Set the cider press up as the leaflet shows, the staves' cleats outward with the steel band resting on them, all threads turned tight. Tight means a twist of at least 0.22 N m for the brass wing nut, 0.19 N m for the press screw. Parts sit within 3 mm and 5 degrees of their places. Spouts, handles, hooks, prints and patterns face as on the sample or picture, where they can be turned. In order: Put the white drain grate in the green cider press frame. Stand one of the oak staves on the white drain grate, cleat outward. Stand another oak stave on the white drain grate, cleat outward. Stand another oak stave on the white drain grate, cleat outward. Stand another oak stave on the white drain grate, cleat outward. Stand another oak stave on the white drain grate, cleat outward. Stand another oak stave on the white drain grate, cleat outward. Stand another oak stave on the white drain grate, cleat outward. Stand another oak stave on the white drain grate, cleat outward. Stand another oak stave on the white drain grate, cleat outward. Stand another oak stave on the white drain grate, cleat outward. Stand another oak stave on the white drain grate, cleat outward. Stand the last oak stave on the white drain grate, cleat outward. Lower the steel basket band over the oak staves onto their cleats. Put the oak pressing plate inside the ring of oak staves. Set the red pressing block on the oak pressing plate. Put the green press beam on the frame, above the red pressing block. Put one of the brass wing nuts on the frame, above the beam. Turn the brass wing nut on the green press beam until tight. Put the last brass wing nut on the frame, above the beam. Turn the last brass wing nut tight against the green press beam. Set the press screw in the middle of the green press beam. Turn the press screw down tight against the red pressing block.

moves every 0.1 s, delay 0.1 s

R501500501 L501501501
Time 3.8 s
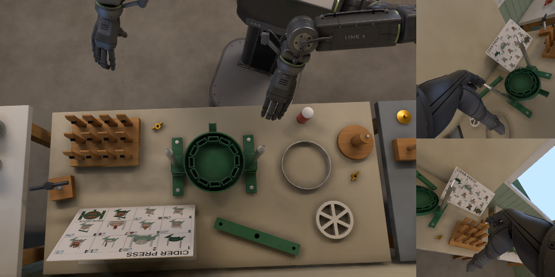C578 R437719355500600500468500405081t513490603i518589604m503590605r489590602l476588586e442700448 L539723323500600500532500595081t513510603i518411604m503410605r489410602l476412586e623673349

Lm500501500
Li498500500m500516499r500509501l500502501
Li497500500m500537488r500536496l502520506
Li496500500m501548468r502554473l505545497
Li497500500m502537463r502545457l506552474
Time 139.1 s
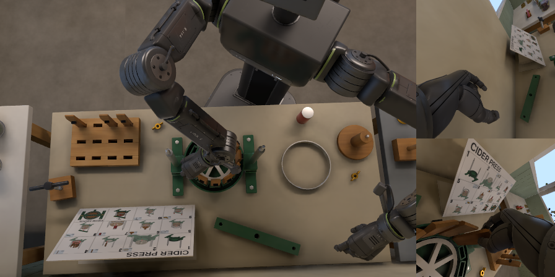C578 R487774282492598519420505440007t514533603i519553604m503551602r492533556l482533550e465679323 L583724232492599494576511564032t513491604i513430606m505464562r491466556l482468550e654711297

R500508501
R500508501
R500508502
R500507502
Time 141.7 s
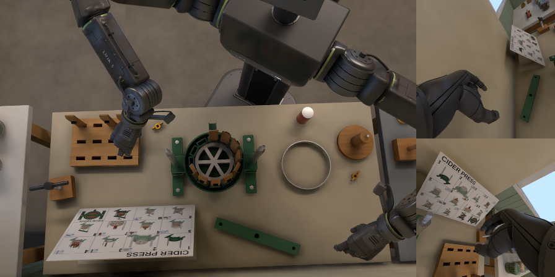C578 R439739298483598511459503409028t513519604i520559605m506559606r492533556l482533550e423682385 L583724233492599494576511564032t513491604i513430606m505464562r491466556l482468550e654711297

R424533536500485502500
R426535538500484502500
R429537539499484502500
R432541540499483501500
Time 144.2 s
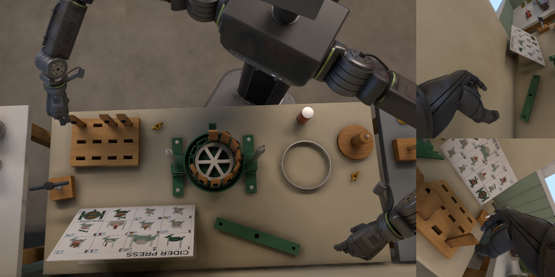C578 R380783329478598498509500400028t513519604i520559605m506559606r492533556l482533550e422710408 L583724233492599493576511564032t513491604i513430606m505464562r491466556l482468550e654711297

R501527500
R501527501
R500524501
R500516501
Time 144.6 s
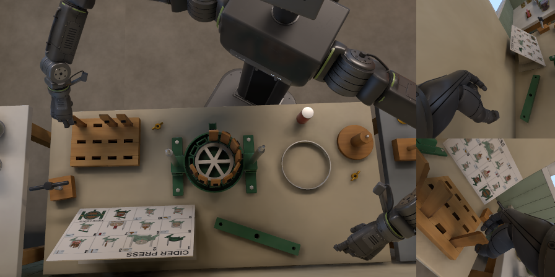C578 R380791329478598498510500401028t513519604i520559605m506559606r492533556l482533550e421712405 L583724233492599493576511564032t513491604i513430606m505464562r491466556l482468550e654711297

R500509501
hold
hold
hold
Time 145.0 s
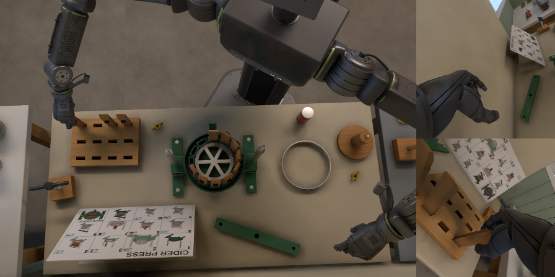C578 R380794329478598498510500401028t513519604i520559605m506559606r492533556l482533550e421713404 L583724233492599493576511564032t513491604i513430606m505464562r491466556l482468550e654711297

Rt501505500i498498500m499497500
Rt500506500i499495499m499495498
Rt501510498
Rt501510498i500495499m499495498
Rt501510498i500495499m499495498
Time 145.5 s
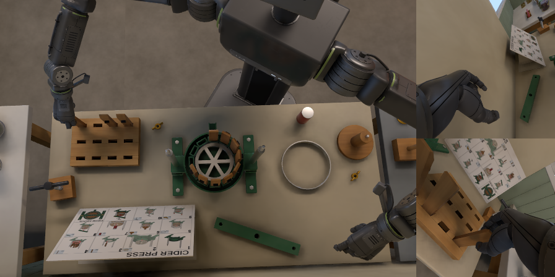C578 R380794329478598498510500401016t513526604i519555605m505555604r492533556l482533550e421713404 L583724233492599494576511564032t513491604i513430606m505464562r491466556l482468550e654711297

Rt501508498i500495498
Rt501508498i500495499m500496498
Rt501509497i500495499m500496498
Rt500510497i499495499
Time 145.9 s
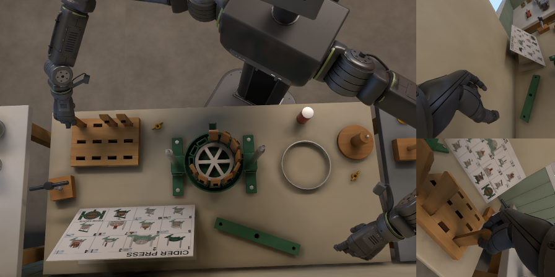C578 R380794329478598498510500401008t514532603i519552604m504552603r492533556l482533550e421713404 L583724233492599494576510564032t513491604i513430606m505464562r491466556l482468550e654711297

Ri499495498m499496498
hold
hold
R500489500
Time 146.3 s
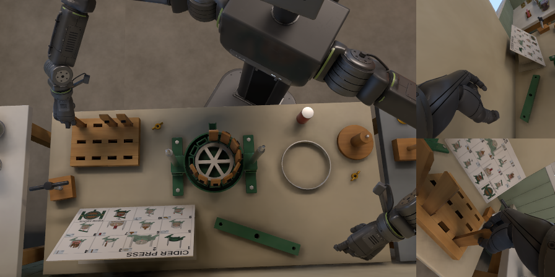C578 R380794329478598498510500401007t514533603i518552604m503551603r492533556l482533550e421713404 L583724233492599494576510564032t513491604i513430606m505464562r491466556l482468550e654711297

R500477500
R500463500
R501453501
R501443501
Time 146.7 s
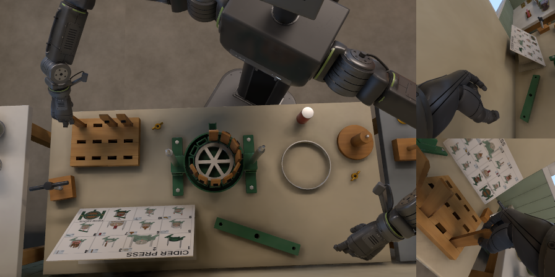C578 R380787328478598498510500401007t514533603i518552604m502551603r492533556l482533550e422710408 L583724233492599494576510564032t513491604i513430606m505464562r491466556l482468550e654711297

R502437501
R508436498500502500500
R517438495500504500500
R533439489500510500500
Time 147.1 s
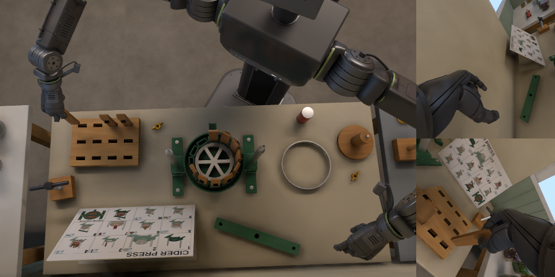C578 R382767328478598498509500400007t514532603i518552604m502551602r492533556l482533550e424708414 L583724233492599494576510564032t513491604i513430606m505464562r491466556l482468550e654711297

R546440484500517500500
R556441480500522500500
R562443478500525500500
R565446477500525500500
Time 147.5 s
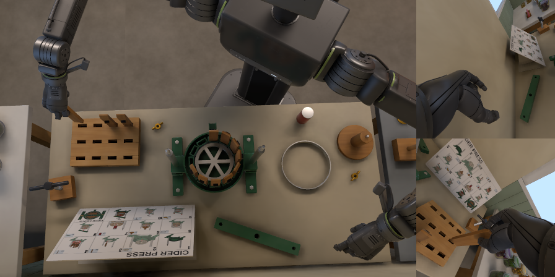C578 R396747323478598503492501400007t514532603i518552604m502551602r492533556l482533550e425706417 L583724233492599493576510564032t513491604i513430606m505464562r491466556l482468550e654711297

R566449476499525500500e491476471
R561454478499523500500e491469464
R556460480500520500500
R554463480500518499500e499449458
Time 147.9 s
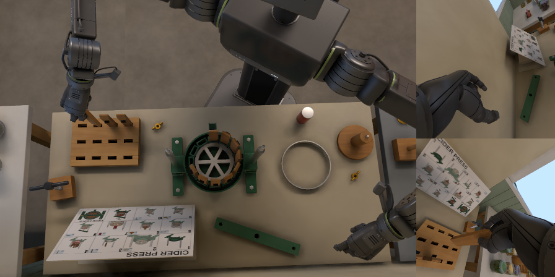C578 R417730316479597508465500406007t514532603i518552604m502551602r492533556l482533550e422698407 L583724233492599493576510564032t513491604i513430606m505464562r491466556l482468550e654711297

R557461478500519499500e511425455
R562457477500522500500e527403452
R565454477501524500500e546394450
R567453477501525500500e563397449
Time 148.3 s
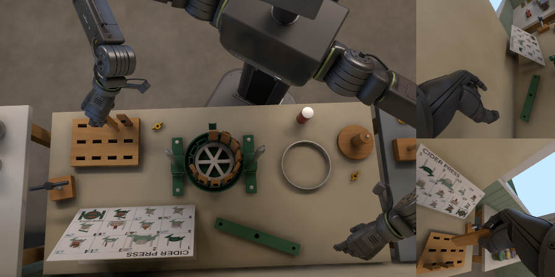C578 R436717309482598512446500416007t514532603i518552604m502551602r492533556l482533550e428671391 L583724233492599493576510564032t513491604i513430606m505464562r491466556l482468550e654711297

R569454475500525500500e577408450
R570459474500525501500e586423452
R569472474499523501500e587441453
R567490475499522500500e582460454
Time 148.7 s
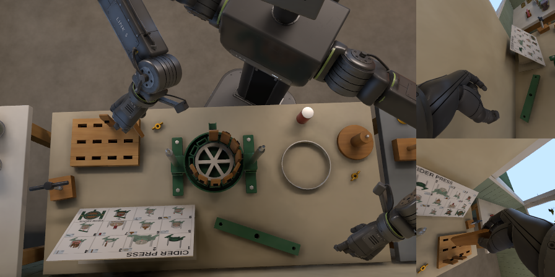C578 R458703301486597518425501434007t514532603i518552604m502551602r492533556l482533550e454644375 L583724233492599494576510564032t513491604i513430606m505464562r491466556l482468550e654711297

R559513478499521500500e568478452
R550535481500520499500e554493449
R539557485500521499500e542506445
R529573489500522499500e534516442
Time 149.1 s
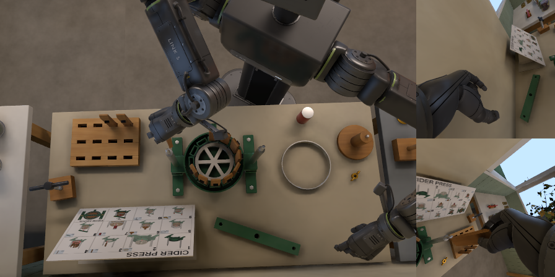C578 R477707294490597520411500454007t514532603i518552604m502551602r492533556l482533550e474639359 L583724233492599493576511564032t513491604i513430606m505464562r491466556l482468550e654711297

R519582493500523500500e520526440
R512586497500522500500e499540438
R506588499500519500500e481553440
R503587501499515500500e474560445
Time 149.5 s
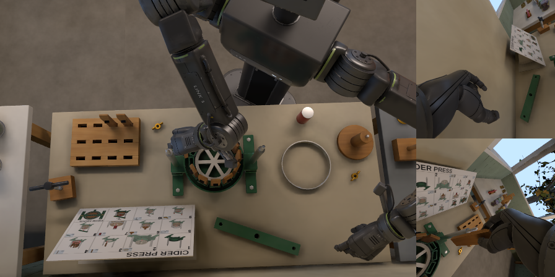C578 R484733291495597523402500478007t514532603i518552604m502551602r492533556l482533550e477651339 L583724232492599493576511564032t513491604i513430606m505464562r491466556l482468550e654711297

R501582501499509500500e475560454
R501573502e480556463
R501559502e486546474
R501544503e490534483
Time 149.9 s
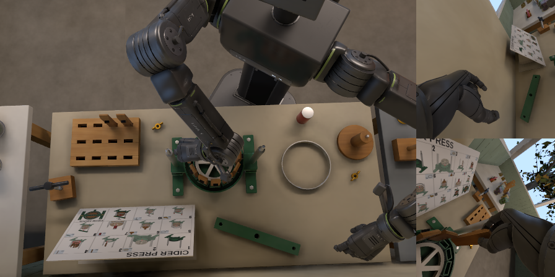C578 R485759291497597523401500488007t514532603i518552604m502551602r492533556l482533550e471669325 L583724232492599494576511564032t513491604i513430606m505464562r491466556l482468550e654711297

R500526502
hold
hold
hold
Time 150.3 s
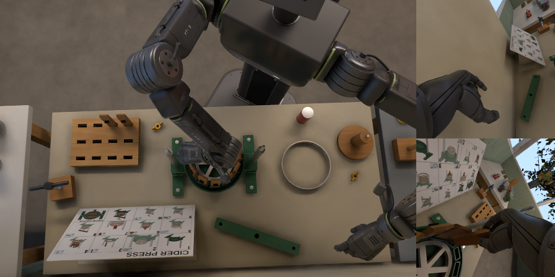C578 R485768291497597523401500488007t514532603i518552604m502551602r492533556l482533550e470675323 L583724232492599494576511564032t513491604i513430606m505464562r491466556l482468550e654711297

hold
hold
hold
R499501502
hold
hold
R499500502
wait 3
R500501502500500499500
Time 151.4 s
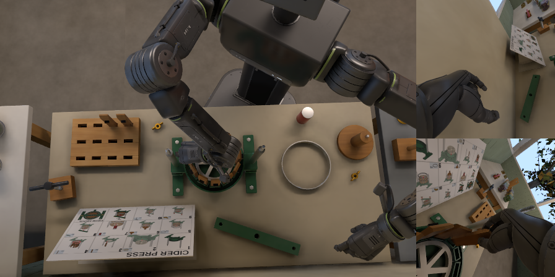C578 R485768291497597522401500488007t514532603i518552604m502551602r492533556l482533550e469674323 L583724232492599494576511564032t513491604i513430606m505464562r491466556l482468550e654711297

R499501502499501497500e498496503
R499501502498501496500e497494505
R498502502
R499503502
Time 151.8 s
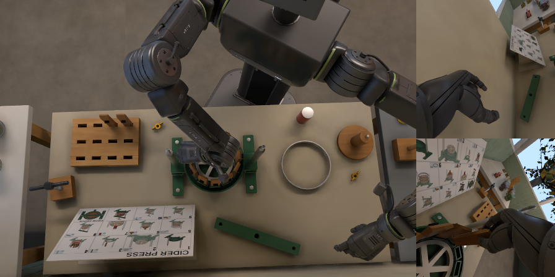C578 R484768291501598521401503489007t514532603i518552604m502551602r492533556l482533550e469673324 L583725232492599494576511564032t513491604i513430606m505464562r491466556l482468550e654711297

R499505502499500499500
R500507501
R500508501
R500508501e497507497
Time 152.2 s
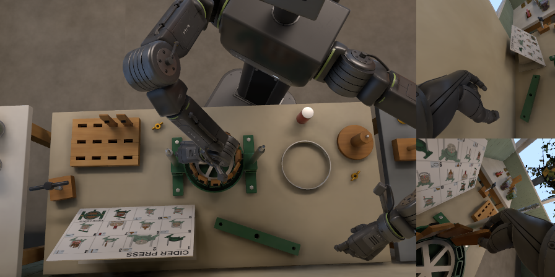C578 R484770291502598521401504489007t514532603i518552604m502551602r492533556l482533550e468674324 L583724232492599494576511564032t513491604i513430606m505464562r491466556l482468550e654711297

R500508502e496507498
R499508502e495509498
R499509501e496509498
R500508501e496508498
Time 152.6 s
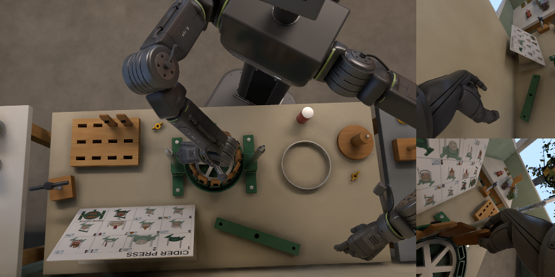C578 R484772291502598521401504489007t514532603i518552604m502551602r492533556l482533550e467677323 L583725232492599494576511564032t513491604i513430606m505464562r491466556l482468550e654711297

R500508501e496508498
R500508502
R499508501
R499508502
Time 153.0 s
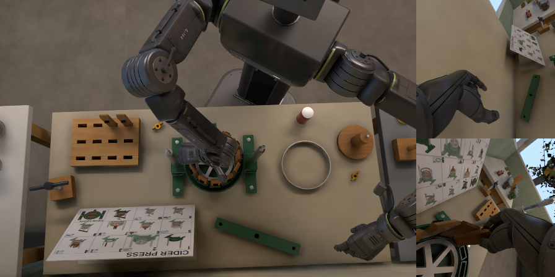C578 R484774291502598521401504489007t514532603i518552604m502551602r492533556l482533550e466680322 L583724232492599494576511564032t513491604i513430606m505464562r491466556l482468550e654711297

R500509501
R500509501
R500507501
hold
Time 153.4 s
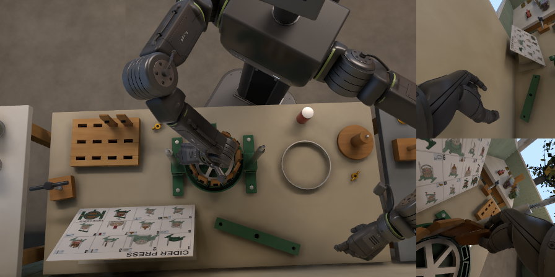C578 R484777291502598521401504489007t514532603i518552604m502551602r492533556l482533550e466682321 L583724232492599494576511564032t513491604i513430606m505464562r491466556l482468550e654711297

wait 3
Rt500506498i500496499m500497499
R500499501t500502500i500499500m500499500
R500489501t500499500i500501500m500501500
R499476501t500499500i500502500m500502500e503477509
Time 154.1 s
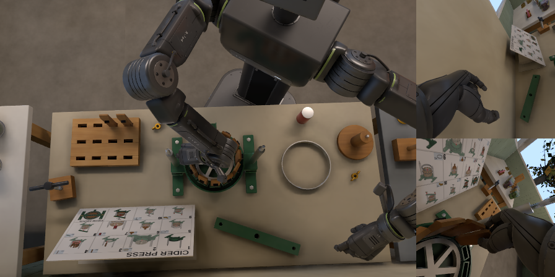C578 R485776291502598521401504489009t513531604i518553604m502552603r492533556l482533550e466681321 L583725232492599494576511564032t513491604i513430606m505464562r491466556l482468550e654711297

R499462501t500498500i500502500m500502500e507464514
R499453502t500498500i500503500m500503500e512455519
R500448502t500495500i500504500m500504500e513454522
R500446502t500492500m501504501e515454525
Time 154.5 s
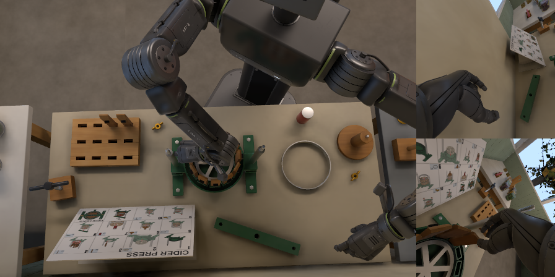C578 R484763291502598520401504489015t513529604i518556604m502555603r492533556l482533550e469669326 L583724232492599494576511564032t513491604i513430606m505464562r491466556l482468550e654711297

R500445501t500492501i501502501m501504502e515457527
R500445502m502503502e517459529
R500445502t499496501i501501501e517463530
R500445502m502501501e512468529
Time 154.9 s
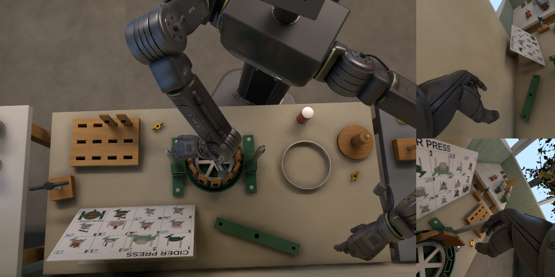C578 R484745291502598520401504489025t513521605i519559605m504559605r492533556l482533550e474655336 L583725232492599494576510564032t513491604i513430606m505464562r491466556l482468550e654711297

R500447501e511472528
R500452501e514475525
R500467501e513483518
R500482502e509490510
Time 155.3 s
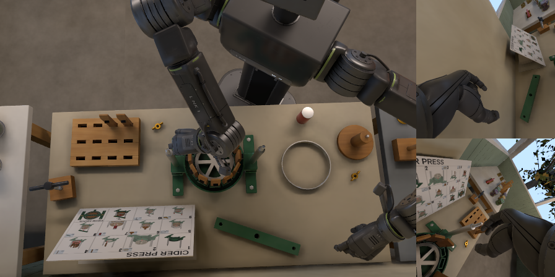C578 R484729291502598520401504489027t512520605i520559605m505559605r492533556l482533550e478647344 L583724232492599494576510564032t513491604i513430606m505464562r491466556l482468550e654711297

hold
hold
hold
hold
hold
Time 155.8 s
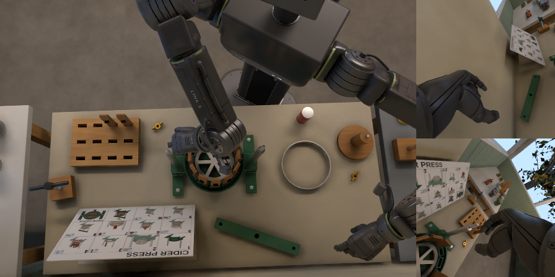C578 R484727291502598521401504489027t512520605i520559605m505559605r492533556l482533550e479646345 L583724232492599494576511564032t513491604i513430606m505464562r491466556l482468550e654711297

B500498501
B501491505
B502480510
B504468515
B505458520
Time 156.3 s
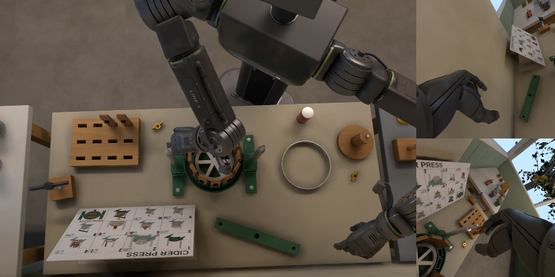C578 R482727292501598521401504487027t512520605i520559605m505559605r492533556l482533550e472646346 L581725235491599494575511566032t513491604i513430606m505464562r491466556l482468550e649711303

B506449525
B507443528
B507438530
B508436532
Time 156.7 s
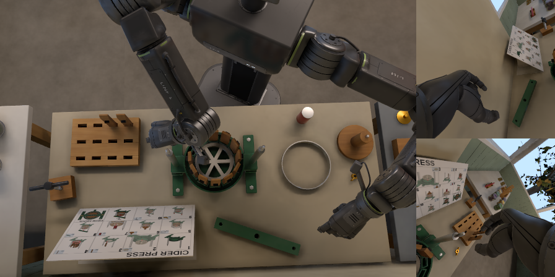C578 R466727296500598521402504479027t512520605i520559605m505559605r492533556l482533550e453646349 L570724247492599493569511571032t513491604i513430606m505464562r491466556l482468550e632711321

R499501501 B508435533
B508436532
B508439530
B507444527
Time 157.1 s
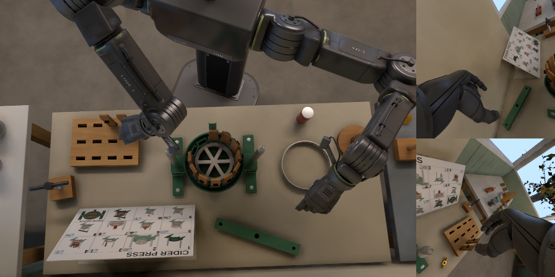C578 R448727299498598520405504470027t512520605i520559605m505559605r492533556l482533550e430646350 L556724260493599492562511578032t513491604i513430606m505464562r491466556l482468550e611711340

B506451524
B505459520
B503469515
B502480510
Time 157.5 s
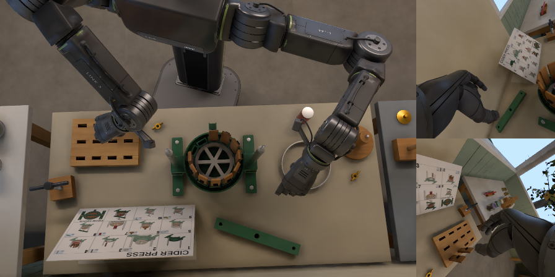C578 R434727300497598520407504463027t512520605i520559605m505559605r492533556l482533550e415646350 L545724269494599492557510582032t513491604i513430606m505464562r491466556l482468550e596711351

hold
hold
hold
hold
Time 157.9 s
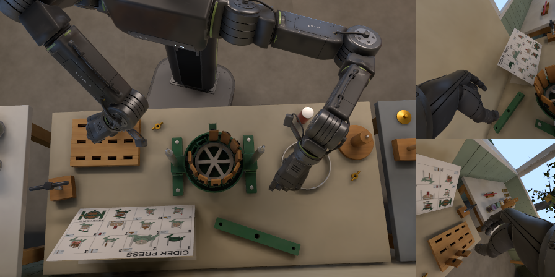C578 R433727299496598520407504462027t512520605i520559605m505559605r492533556l482533550e413646350 L544725270494599492556511582032t513491604i513430606m505464562r491466556l482468550e595711352

hold
hold
hold
hold
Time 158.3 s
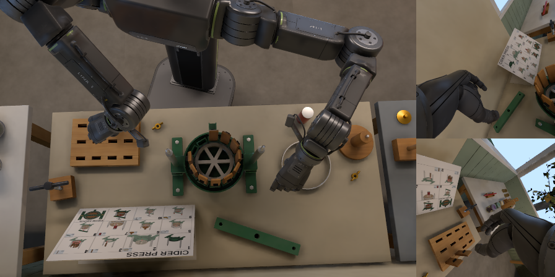C578 R433727300496598520407504462027t512520605i520559605m505559605r492533556l482533550e413646350 L543724270494599491556511582032t513491604i513430606m505464562r491466556l482468550e595711352

R498496503500495500500
R495491507500488500500
R491482512500477499500
R488474517500467499500
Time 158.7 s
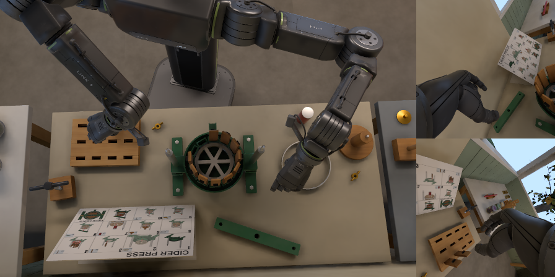C578 R432725300495598520411504455027t512520605i520559605m505559605r492533556l482533550e410644353 L544725270494599492556510582032t513491604i513430606m505464562r491466556l482468550e595711352

R485468520500459499500e452486544
R483464523501453499500e442492551
R481463526501449499500e434501554
R480463527501448499500e428513554
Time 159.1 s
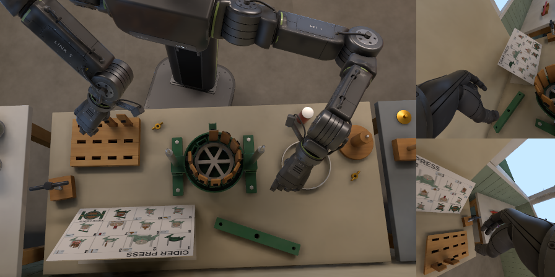C578 R427715306488598516440506420027t512520605i520559605m505559605r492533556l482533550e392641368 L544724270494599492556511582032t513491604i513430606m505464562r491466556l482468550e595711352

R479465529501447499500e425525552
R478468530502447499500e427537548
R476475531502447500500e427552538
R475484532502448500500e432562531
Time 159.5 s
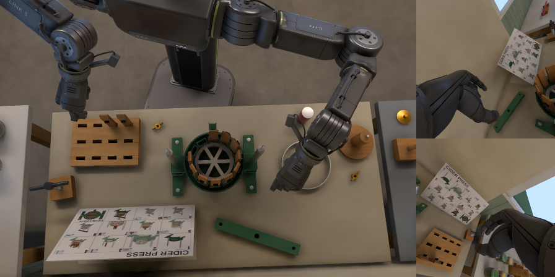C578 R420703315482598509495508400027t512520605i520559605m505559605r492533556l482533550e367651383 L544724270494599492556511582032t513491604i513430606m505464562r491466556l482468550e595711352

R476499530501449500500e441565526
R477514528501449501500e453564523
R481526524502449501500e463561519
R484533520502448501500e472556515
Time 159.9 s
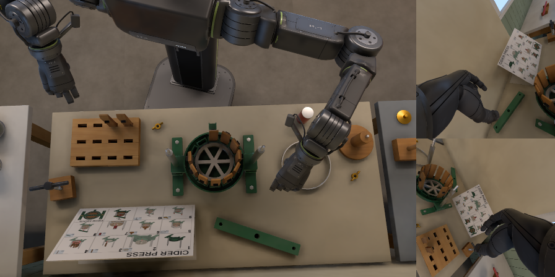C578 R413703324479598498550509414027t512520605i520559605m505559605r492533556l482533550e350672391 L543724270494599491556511582032t513491604i513430606m505464562r491466556l482468550e595711352

R488537516502448501500e480547510
R492539511501447501500
R495541507501447501500
R498544504501447501500
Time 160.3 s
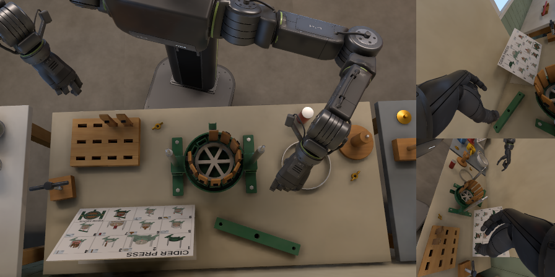C578 R409714328482598488589511456027t512520605i520559605m505559605r492533556l482533550e344686393 L543724270494599491556511582032t513491604i513430606m505464562r491466556l482468550e595711352

R499547502500447501500
R500549501500447501500e500507477
R500550501500447501500e502501473
R499550501499447502500e505499467
